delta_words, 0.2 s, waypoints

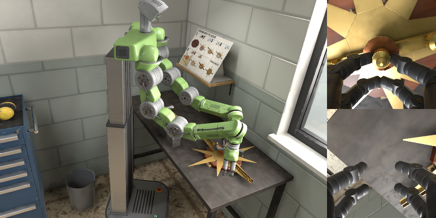R 372 924 1062, 0 100 0, 26 0 96, 38, tips 18 -27 146, 18 27 146, -18 27 147, -18 -26 146. L 430 980 1307, -1 100 0, -16 0 99, 18, tips 18 17 146, 18 -18 146, -18 -6 142, -18 4 142. Base. Camera 1864, 2 48 88, 100 -5 0

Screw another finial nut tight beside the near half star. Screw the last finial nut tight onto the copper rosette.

R right 0 open 1t500500500i500500500m500500500r500500500 L left 1 up 1 near 9 cw 30 close 14t500476488i500534482m500522487r500480487 B500500500
